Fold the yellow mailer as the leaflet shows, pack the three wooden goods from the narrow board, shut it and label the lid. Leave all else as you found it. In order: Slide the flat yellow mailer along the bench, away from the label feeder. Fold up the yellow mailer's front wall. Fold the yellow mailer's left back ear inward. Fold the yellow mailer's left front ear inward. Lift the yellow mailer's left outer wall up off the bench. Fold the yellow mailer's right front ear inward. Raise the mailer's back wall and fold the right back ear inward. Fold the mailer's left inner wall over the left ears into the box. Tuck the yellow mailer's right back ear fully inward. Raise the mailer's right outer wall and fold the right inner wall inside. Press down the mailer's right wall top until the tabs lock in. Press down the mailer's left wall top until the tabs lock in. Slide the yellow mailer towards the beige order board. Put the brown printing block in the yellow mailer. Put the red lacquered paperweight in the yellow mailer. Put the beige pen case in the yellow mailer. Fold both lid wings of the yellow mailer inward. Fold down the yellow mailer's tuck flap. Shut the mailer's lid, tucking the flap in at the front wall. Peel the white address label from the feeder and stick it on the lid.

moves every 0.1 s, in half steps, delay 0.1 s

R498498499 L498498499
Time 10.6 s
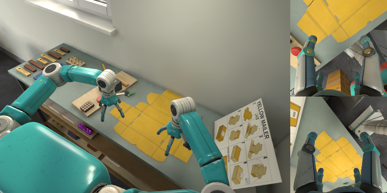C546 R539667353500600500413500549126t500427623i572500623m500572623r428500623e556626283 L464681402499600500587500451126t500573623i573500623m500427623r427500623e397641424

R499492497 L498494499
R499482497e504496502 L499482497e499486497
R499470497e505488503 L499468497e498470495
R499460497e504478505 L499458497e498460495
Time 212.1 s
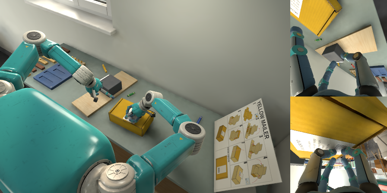C546 R486698406440580507436458436022t500484622i518500623m500519623r481500623e549639338 L444674430511589544456544422021t500517623i596500608m500483623r408500612e378609443

R532440487t500470499i520500499 Lt500517500m500482500
R563436470t500491499i508500499
R585440459t500506500 Lm500494500
R592446458t500510500i497500500
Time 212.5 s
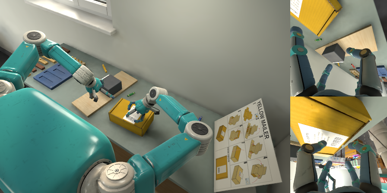C546 R493687403440580507436458436069t500452623i540500623m500535623r465500623e554633333 L444674430511589544456544422056t500535623i596500608m500466623r408500612e378609443

R593450457t500507500
R593452457
R581458462
R563466470
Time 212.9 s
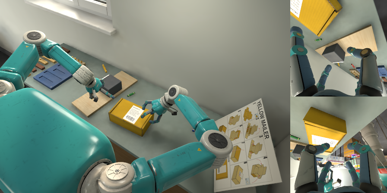C546 R511678395440580507436458436061t500462623i537500623m500537623r464500623e563626319 L444674430511589544456544422059t500536623i596500608m500464623r408500612e378609443

R536480483
R513492493
R501498498
hold
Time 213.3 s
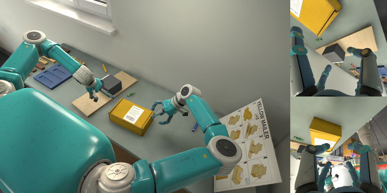C546 R523672390440580507436458436060t500463623i537500623m500537623r464500623e565624314 L444674430511589544456544422059t500536623i596500608m500464623r408500612e378609443

hold
hold
hold
hold
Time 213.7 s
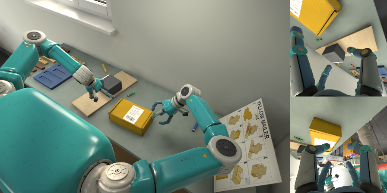C546 R523672390440580507436458436060t500463623i537500623m500537623r464500623e565624314 L444674430511589544456544422059t500536623i596500608m500464623r408500612e378609443

hold
hold
hold
hold
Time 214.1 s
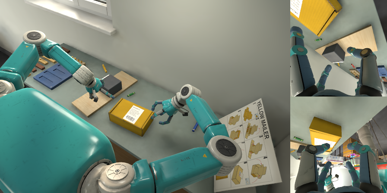C546 R523672390440580507436458436060t500463623i537500623m500537623r464500623e565624314 L444674430511589544456544422059t500536623i596500608m500464623r408500612e378609443

done
